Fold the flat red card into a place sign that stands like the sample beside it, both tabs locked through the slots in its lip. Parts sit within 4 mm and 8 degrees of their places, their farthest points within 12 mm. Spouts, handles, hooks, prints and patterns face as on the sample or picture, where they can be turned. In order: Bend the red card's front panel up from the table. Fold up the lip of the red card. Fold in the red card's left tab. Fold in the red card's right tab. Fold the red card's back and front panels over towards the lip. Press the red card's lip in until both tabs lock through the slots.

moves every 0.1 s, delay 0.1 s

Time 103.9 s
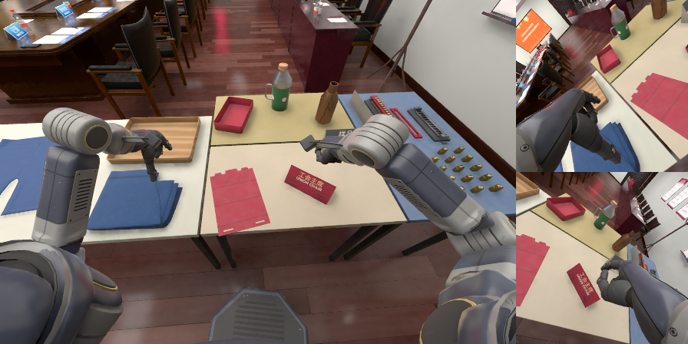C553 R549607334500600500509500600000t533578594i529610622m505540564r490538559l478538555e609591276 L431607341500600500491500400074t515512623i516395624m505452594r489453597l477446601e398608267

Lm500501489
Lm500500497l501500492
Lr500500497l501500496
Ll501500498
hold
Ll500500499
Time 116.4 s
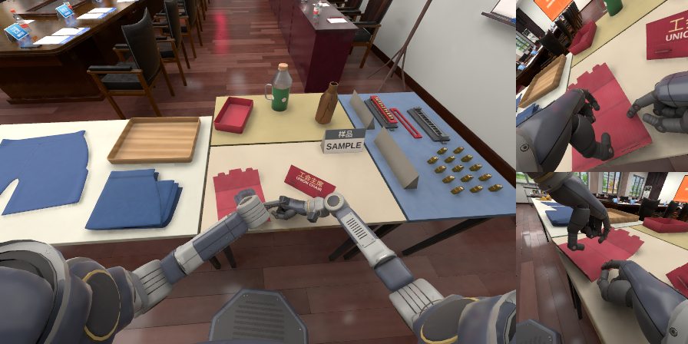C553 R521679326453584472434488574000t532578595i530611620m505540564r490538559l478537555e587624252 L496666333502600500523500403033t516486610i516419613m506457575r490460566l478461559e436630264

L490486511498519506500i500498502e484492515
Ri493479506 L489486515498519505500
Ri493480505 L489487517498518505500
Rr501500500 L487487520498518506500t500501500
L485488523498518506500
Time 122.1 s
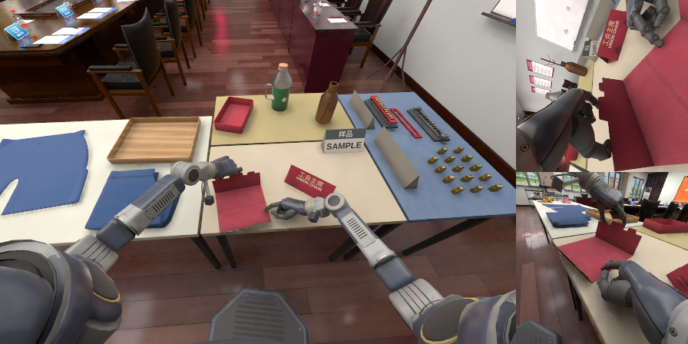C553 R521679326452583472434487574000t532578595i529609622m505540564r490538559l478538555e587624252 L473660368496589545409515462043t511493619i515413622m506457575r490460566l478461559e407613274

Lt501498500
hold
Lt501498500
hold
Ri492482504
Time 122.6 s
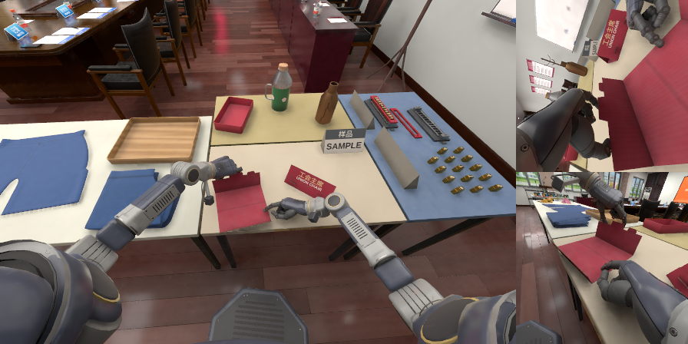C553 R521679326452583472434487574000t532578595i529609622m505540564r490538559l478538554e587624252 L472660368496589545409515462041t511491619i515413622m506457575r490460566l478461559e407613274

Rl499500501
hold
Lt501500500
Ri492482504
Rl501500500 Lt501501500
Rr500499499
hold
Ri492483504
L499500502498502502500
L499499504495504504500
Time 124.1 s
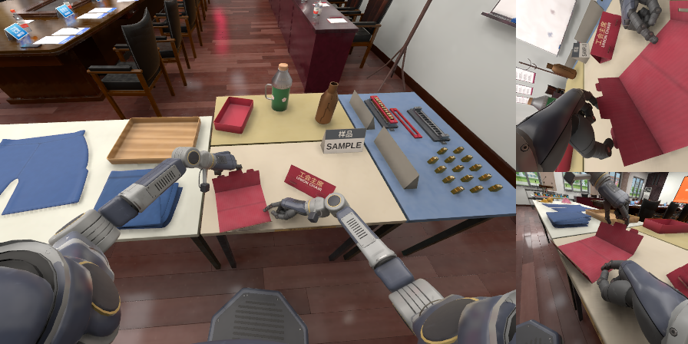C553 R521679326453583472434487574000t532578595i529610621m505540564r490537558l478538554e587624252 L471661375496594534404505473042t513492620i515413622m506457575r490460566l478461559e407606286

L518507522495512488500
L521502510497510488500
L515499503499507489500
L510499501499505490500
L509500500499504491500
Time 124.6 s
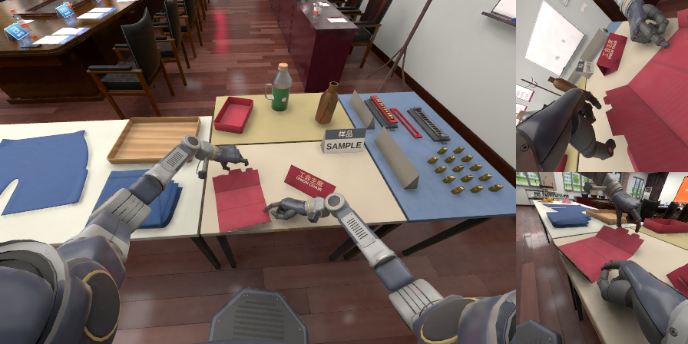C553 R521679326453583472434487574000t532578595i529610621m505540564r490537558l478538554e587624251 L480664382521594526403524490044t515494620i515413622m506457575r490460566l478461559e421604298

L508495494501505492500
L505489485503507494500
L503488481504508498500
L503491483505506503500e486502490
L504493485506505506500t499500500
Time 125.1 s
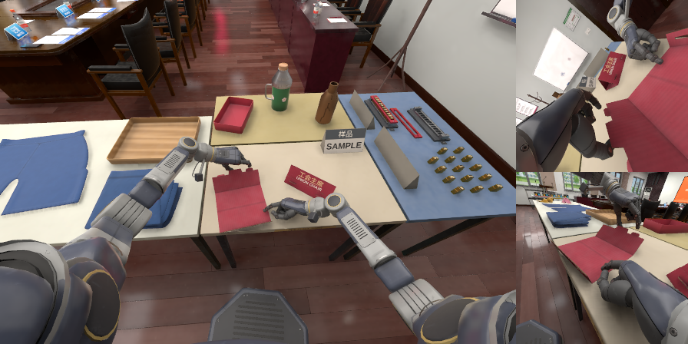C553 R521679326453583472434487574000t532578595i529610621m505540564r490537558l478538554e587624252 L484660377533591526406533503044t514494620i515413622m506457575r490460566l478461559e422607297

L504493486506505506500
L504495489504502507500
L503498493503498508500t501501500
L503499495503496508500
L503499495503495508500
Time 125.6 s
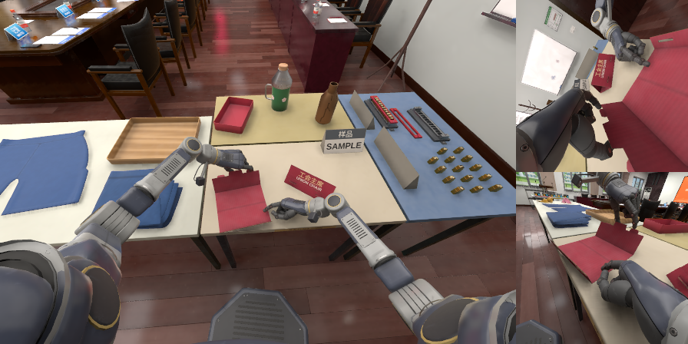C553 R521679326453583471434487574000t532578595i529610621m505540564r490537558l478538554e587624252 L485657371521592534402520508044t513494620i515413622m506457575r490460566l478461559e416607292

Rl499499501 L502500497502494507500
L501501500500492506500
L501502502500491505500
Rr500501500 L501502503500491505500t502499500
Rl500501500 L501502503500491506500
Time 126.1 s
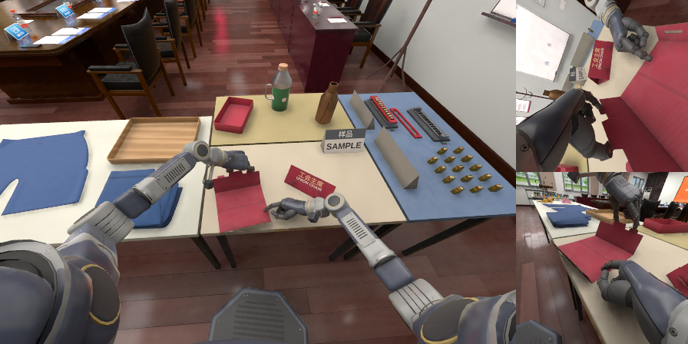C553 R521679326452583471434487574000t532578595i529610621m505540564r490537558l477537555e587624252 L485658371505593537400508495045t513495620i515413622m506457575r490460566l478461559e413606291

L502501502499491506500t503498500e499491509
L502502502499491507500
Ri493483504l501500500 L501503502499491507500t502498499
L502503501499495508500t501498499
Rl501500500 L502503499498500509500t500498499
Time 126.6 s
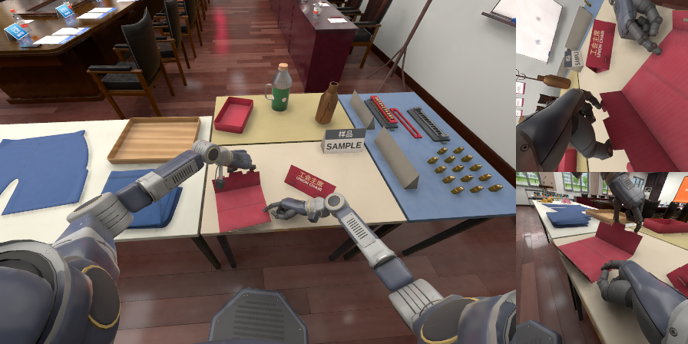C553 R521679326452583472434487574000t532578595i529610621m505540564r490538558l478537555e587624252 L485659373488593536402495479043t514493620i515413622m506457575r490460566l478461559e413602295

L502503497498506507500
L501502495499511505500t500498500
Rl500501499 L501501493498511502500t499498500i500500499
L501500493496509501500t501502501
L501501495496506500500t502503501
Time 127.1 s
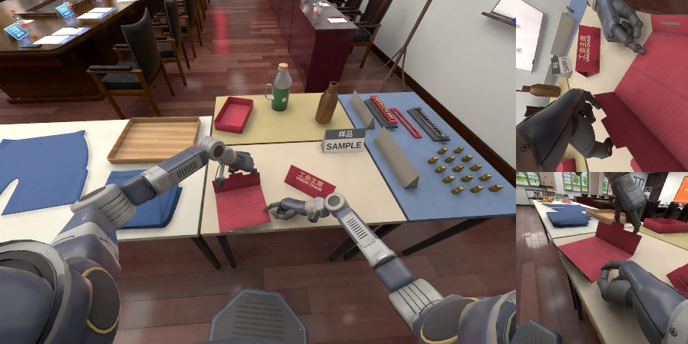C553 R521679326453583472434487574000t532578595i529610621m505540564r490538558l479538554e587624252 L485660371484593535401486493040t513490619i514412621m506457575r490460566l478461559e415599299

Lt502503501i502500500
Rl500499500 Li502500501
Lt500501500
Ri492484504
hold
Li502499501
hold
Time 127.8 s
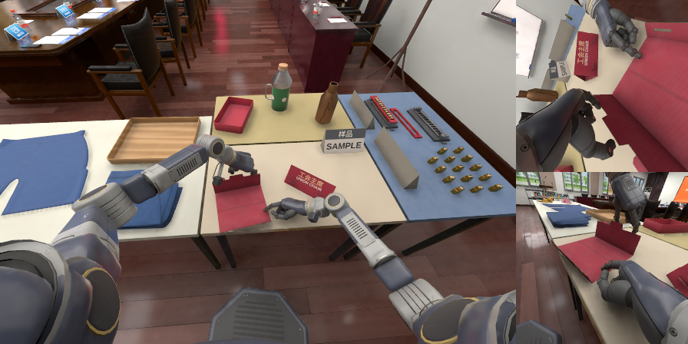C553 R521679326453583471434487574000t532578595i529610621m505540564r490538558l478538554e587624252 L486659370486593533401486497044t515494620i514413621m506457575r490460566l478461559e416599299

L499501499500500501500
Rl500500501
hold
L500502499
Rl499500500
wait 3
Li501500499
Rr500499501
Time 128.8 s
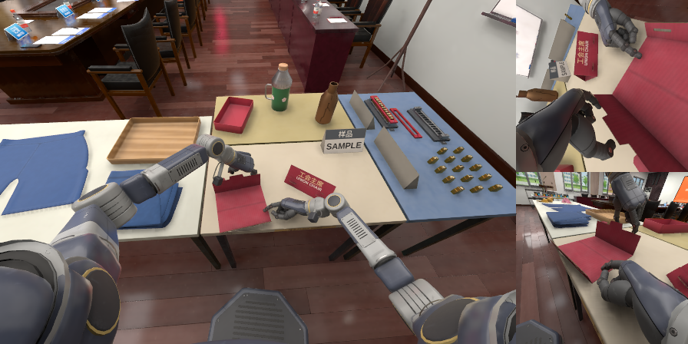C553 R521679326453583472434487574000t532578595i529610621m505540564r490538558l478537554e587624252 L486659370486593533401486497045t515494620i515412622m506457575r490460566l478461559e415599300

Rl501500501
hold
Ri492483505r499500500
Li501500501
hold
Ri492484504
Rr500501500
Ri493485504l500500499
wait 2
L491505501498500496500t500504504i502495505
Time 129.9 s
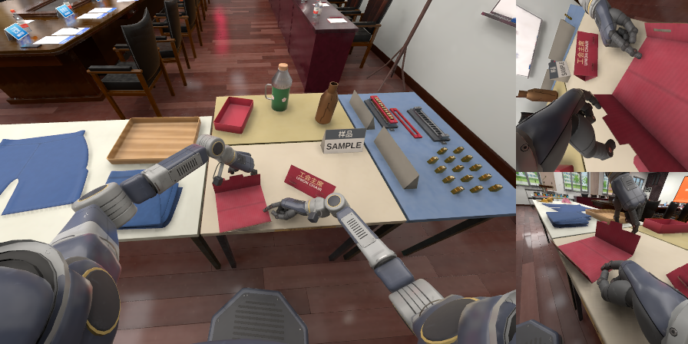C553 R521679326453583472434487574000t532578595i529610622m505540564r490538559l478537554e587624252 L486659370486593533401486497044t515494620i515412621m506457575r490460566l478461559e415599300

L483509503496501492500t501515504i503482502
L480510503495501491500t501516502i503483500
L482510503494501491500t502510499i503491498
Ri492485503 L489513503491503495500t500505499i502500500
L496515503488504499500i501504501
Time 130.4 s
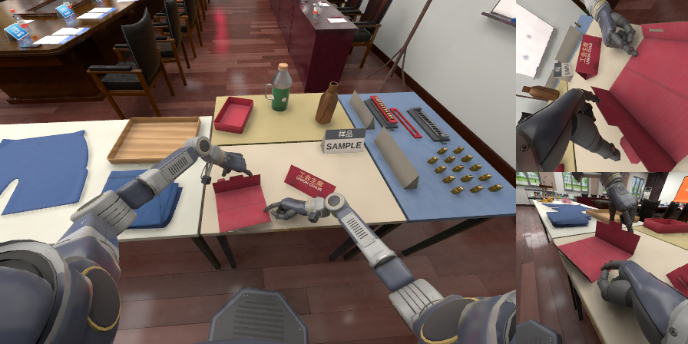C553 R521679326453583472434487574000t532578595i529610622m505540564r490538559l478537554e587624252 L479663371498597526400499499070t516510624i517394623m506457575r490460566l478461559e415603296

Rl500501500 L501516499486505500500i500506502
L502514495487504498500i500506502
L502505491490503492500i499506502
Ri492484504l500500501 L500496489494501487500i499505501e500503498
Rr500499499 L499491488496500485500i499504501
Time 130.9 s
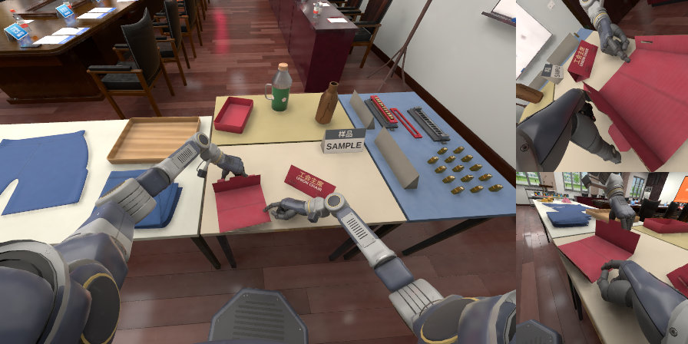C553 R521679326453583471433488574000t532578595i529610621m505540564r490538559l478538554e587624251 L479670369506600503400506506068t516512623i517402625m506457575r490460566l478461559e425601303

L499488487496500484500
L500488486497500483500
L501489484499501483500
L502488481499502484500
Rr500501500l500499501 L503487478499503485500
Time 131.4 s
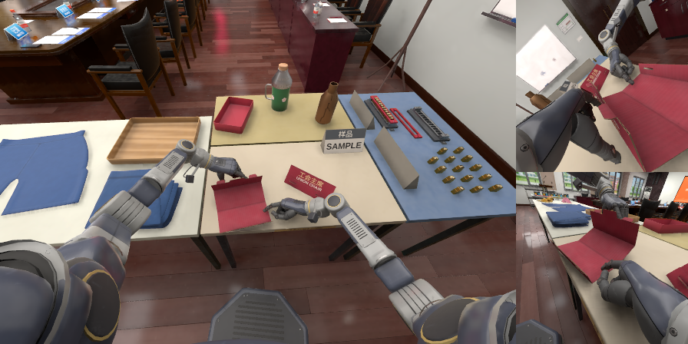C553 R521679326453583472433488574000t532578595i529610621m505540564r490537558l478538554e587624251 L480664362536593498407536505067t515512623i514405626m506457575r490460566l478461559e421606297

Ri492484505 L503484477501503489500
L504481477502503493500e487510479
L504479479502502497500
L504481481502501500500i501499500
L505489482503503505500
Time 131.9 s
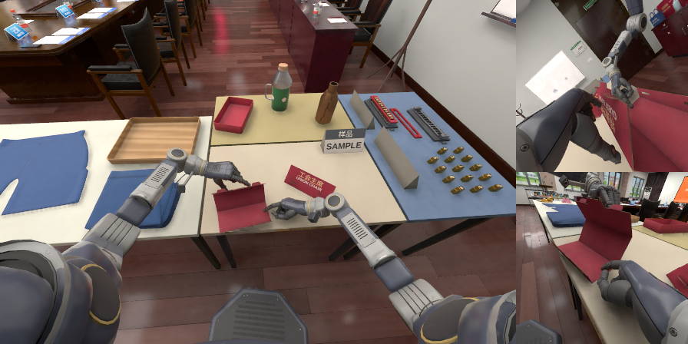C553 R521679326453583472434487574000t532578595i529610622m505540564r490538558l478537555e587624252 L482654350552585497415552510066t515512623i516405626m506457575r490460566l478461559e415613285

Rl500501500 L506498482503506510500
L507504482503505514500i501499500
L507508483503502517500
L507510484502499518500i500499499e492497496
Ri492485504 L507511485501496517500i499499499e492496498
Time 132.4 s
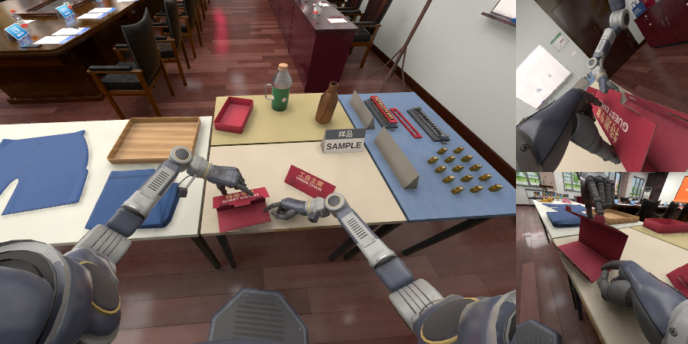C553 R521679326453583472434487574000t532578595i529610622m505540564r490538558l478538555e587624252 L484653340534594500407533518067t515512623i517403626m506457575r490460566l478461559e412614280

L506510488499495516500
L505509491498496516500
Ri492485503 L504509493498497513500i498502501
L503510494499497509500i498503501
Ri492484503 L502510494499499505500i499503501
